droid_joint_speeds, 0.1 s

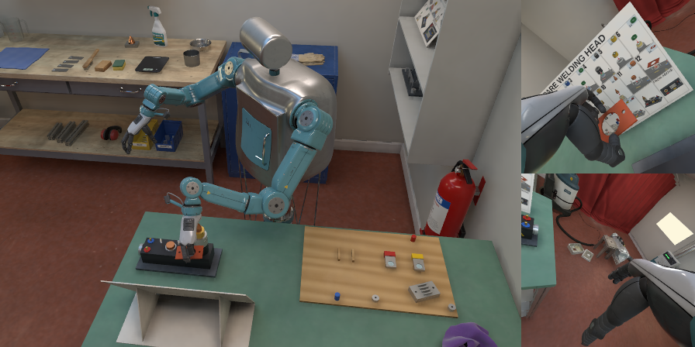R joints 29 47 -16 118 40 -90 31, 472 -315 249, 0 0 -100, 100 0 0, 96, tips 15 -12 123, 21 106 124, 4 106 125. L joints 42 13 -30 87 -8 -109 73, 545 246 176, 0 0 -100, -55 -83 1, 30, tips 16 -16 107, 16 -79 109, 6 -45 63. Torso joints 449. Base. Camera 866 1157 1283, -43 -64 -64, -83 56 -1

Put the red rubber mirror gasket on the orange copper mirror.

[0.00, 0.00, 0.00, 0.00, 0.00, 0.00, 0.00, 0.00, 0.000, 0.000, 0.000, 0.000, 0.000, 0.000, 0.000, 0.000, 0.000, 0.37, -0.50, -0.18, -0.93, -0.10, 0.40, 0.09, 0.84, 0.000, 0.000, 0.000, 0.000, 0.000, 0.000, 0.000, 0.000, 0.000, 0.000, 0.000, 0.000, 0.00]
